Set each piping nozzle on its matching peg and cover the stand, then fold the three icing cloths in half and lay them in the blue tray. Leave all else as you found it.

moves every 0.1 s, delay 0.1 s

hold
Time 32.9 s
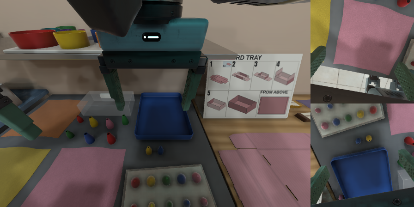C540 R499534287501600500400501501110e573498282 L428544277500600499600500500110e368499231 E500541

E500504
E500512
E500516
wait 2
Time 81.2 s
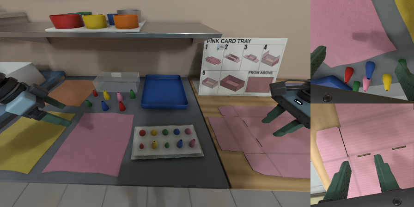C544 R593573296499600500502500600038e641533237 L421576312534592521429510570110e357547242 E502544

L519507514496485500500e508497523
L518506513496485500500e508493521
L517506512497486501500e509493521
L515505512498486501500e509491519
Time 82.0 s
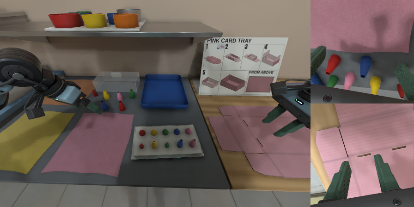C544 R593573296499600500502500600038e641532237 L434580323519595525406510533110e365539259 E502544

L506501509501489503500e509486511
R500501500e500500500 L504501508501489503500e508487510
Re500498500 L502499508501490503500e507487507
L501499507502491503500e506487506
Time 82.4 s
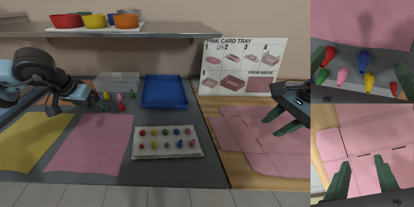C544 R593574296499600500502500600038e641532237 L436581327510595529402505517110e368533264 E502544

L501499506502492502500e506487505
L500499505502494502500e505490504
L499499504501495502500e504491503
L499499503501495502500e504492503
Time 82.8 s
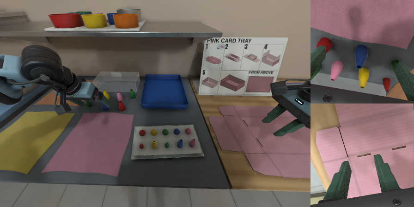C544 R593573296499600500502500600038e641532237 L436580329504594533400502507110e370528266 E502544

L499499503501496501500
L500500502501497501500
L500500501
hold
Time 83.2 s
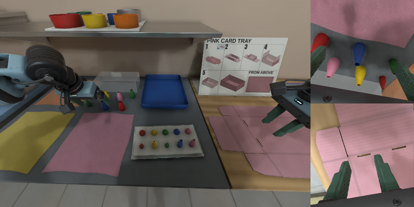C544 R593573296499600500502500600038e641532237 L436580330501594534400500502110e371527267 E502544

hold
L500502502500500500460
L500505505500500500460
L501508508500500500460
L501510509500500500460
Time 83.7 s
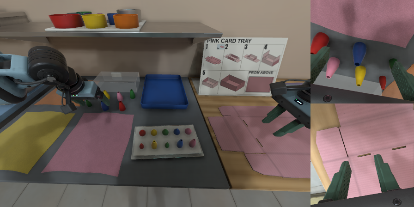C544 R593573296499600500502500600038e641532237 L436581331501594534400500502085e372528268 E502544

L501512509500500500469
L501512510
L500513510e504501505
L500514509
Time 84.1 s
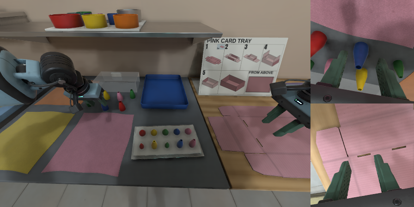C544 R593573296499600500502500600038e641532237 L437586336501594534400500502046e374529270 E502544

L500513508
L500514507
L500513507
L500511505
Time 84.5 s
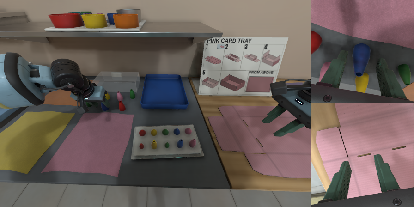C544 R593573296499600500502500600038e641532237 L436592339501594534400500502046e376531273 E502544

L500508504
L500506503
hold
hold
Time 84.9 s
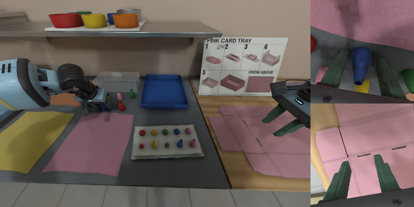C544 R593573296499600500502500600038e641532237 L437596341501594534400500502046e376532273 E502544

hold
L500500500500500500495
hold
L500500500500500500495
L500500500500500500495
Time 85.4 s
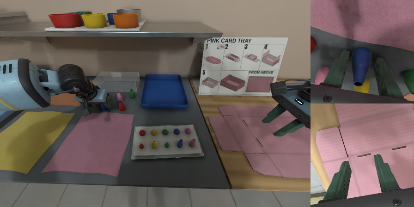C544 R593573296499600500502500600038e641532237 L437596341501594534400500502039e376532273 E502544

L500500500500500500495
L500500500500500500495
L500500500500500500495
L500500500500500500495
